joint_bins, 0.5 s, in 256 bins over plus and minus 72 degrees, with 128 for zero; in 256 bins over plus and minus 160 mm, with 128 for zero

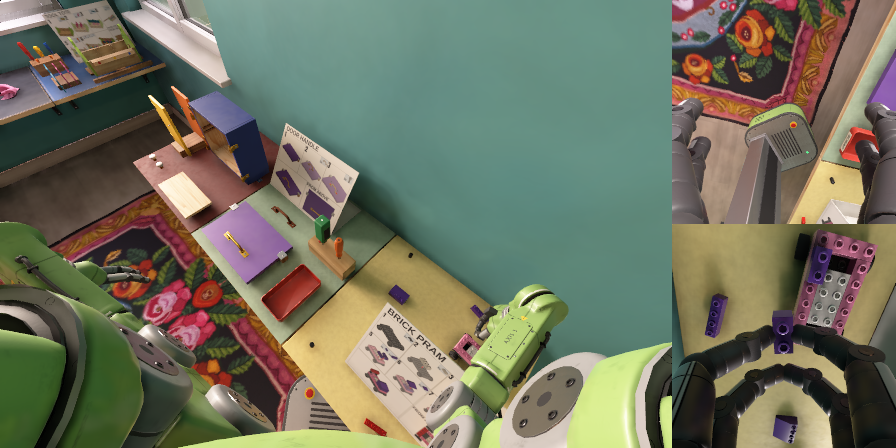R joints 44 -20 35 77 144 113 -51, 320 -423 123, 1 1 -100, -86 51 -1, 9, tips 18 -13 145, 18 12 145, -18 4 143, -18 -5 143. L joints 62 -23 86 47 56 -143 148, 269 551 328, 0 0 -100, 90 -44 0, 126, tips 18 74 147, 18 -74 147, -18 -74 147, -18 74 147. Torso joints 835. Base. Camera 102 6 955, 56 4 -82, 8 -100 0

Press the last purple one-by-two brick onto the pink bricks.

146 116 122 137 135 115 136 0 128 128 128 128 128 128 128 128 128 128 128 128 128 128 128 128 128 128 128 255 128 128 128 128 128 128 128 128 128 128 128 128 128 128 128 128
